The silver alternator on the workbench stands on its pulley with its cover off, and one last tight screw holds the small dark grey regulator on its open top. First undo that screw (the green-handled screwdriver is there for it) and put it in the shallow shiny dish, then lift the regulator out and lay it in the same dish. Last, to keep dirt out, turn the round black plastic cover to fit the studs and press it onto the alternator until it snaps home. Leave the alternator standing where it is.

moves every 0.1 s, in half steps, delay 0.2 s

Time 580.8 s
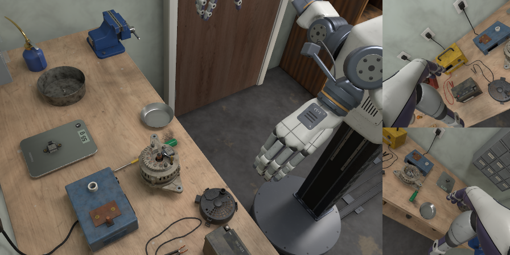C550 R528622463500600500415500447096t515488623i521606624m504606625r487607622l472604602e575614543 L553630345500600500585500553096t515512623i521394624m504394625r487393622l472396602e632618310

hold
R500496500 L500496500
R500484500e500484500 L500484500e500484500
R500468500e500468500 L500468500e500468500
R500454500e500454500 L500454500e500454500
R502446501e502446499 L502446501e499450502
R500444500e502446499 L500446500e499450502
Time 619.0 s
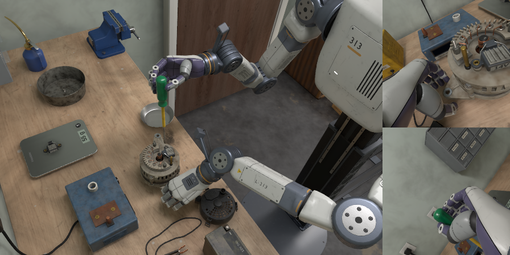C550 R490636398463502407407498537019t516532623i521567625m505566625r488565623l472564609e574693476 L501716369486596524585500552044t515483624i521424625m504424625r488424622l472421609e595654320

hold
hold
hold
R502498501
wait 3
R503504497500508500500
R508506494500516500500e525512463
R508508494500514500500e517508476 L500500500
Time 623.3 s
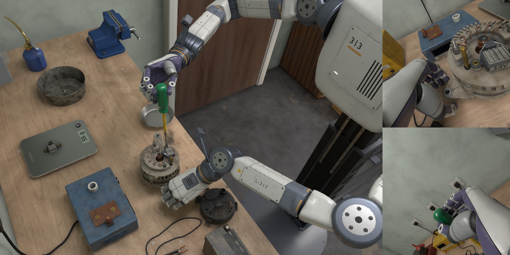C550 R490639395522502402402498478019t517532623i521567625m505566624r488565622l472564609e540641520 L501716369485596524585500552044t515483624i521424625m504424625r488424622l472421609e594654320

R495500503500488500500e471422498
R495500505500484500500
R493500502502480501500
R497500497502476501500
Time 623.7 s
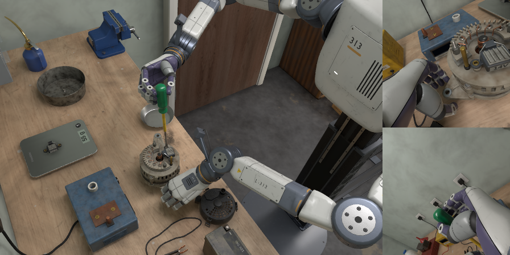C550 R489639395530502405405497470019t517532623i521567625m505566624r488565622l472564609e535626519 L501716369486596524585500552044t515483624i521424625m504424625r488424622l472421609e594654320

R497500495500472500500
R496500493501464498500
R496502493500456500500
R496502491502452501500
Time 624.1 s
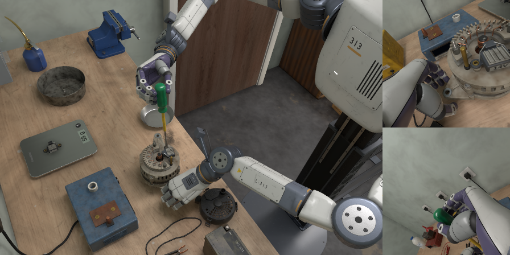C550 R489639395546502411411497454019t517532623i521567625m505566624r488565622l472564609e530622515 L501716369485596524585500552044t515483624i521424625m504424625r488424622l472421609e594654320

R496502491502450501500
R496500491502450499500
R497502489500452500500
R497502489500452500500
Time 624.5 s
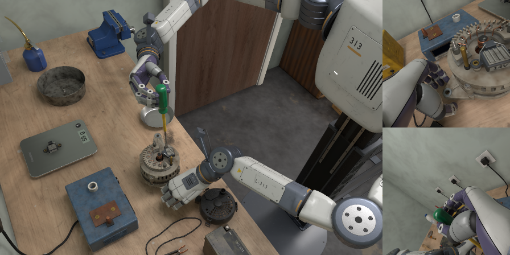C550 R489639394569503428428498431019t517532623i521567625m505566624r488565622l472564609e524621507 L501716369485596524585500552044t515483624i521424625m504424625r488424622l472421609e594654320

R499502489500450500500
R499500489500450500500
R501500488500452500500
R501502488500452500500
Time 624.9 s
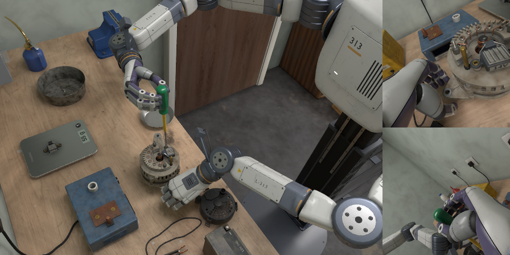C550 R489639393589503455455498411019t517532623i521567625m505566624r488565622l472564609e515622490 L501716369485596524585500552044t515483624i521424625m504424625r488424622l472421609e594654320

R503502490500454500500
R504500493500460500500
R504498495500472500500
R501490498
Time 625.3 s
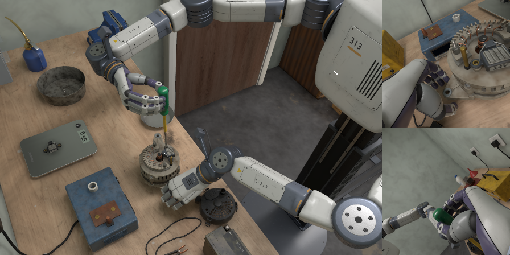C550 R490639392599503486486498401019t517532623i521567625m505566624r488565622l472564609e510624468 L501716369485596524585500552044t515483624i521424625m504424625r488424622l472421609e594654320

R499484502
R499478504498510499500
R500484506500522500500
R497490510500536500500
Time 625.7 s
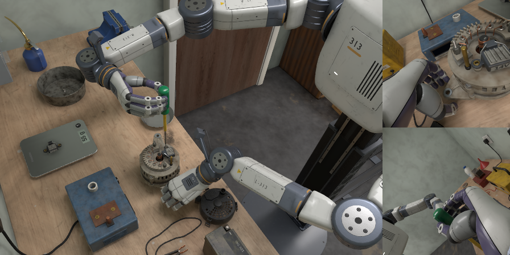C550 R490638392600503497497498400019t517532623i521567625m505566624r488565622l472564609e510624460 L501716369486596524585500552044t515483624i521424625m504424625r488424622l472421609e594654320

R496496513500546500500
R495498517500560500500e527484640
R497500520500570500500
R500500521500574500500
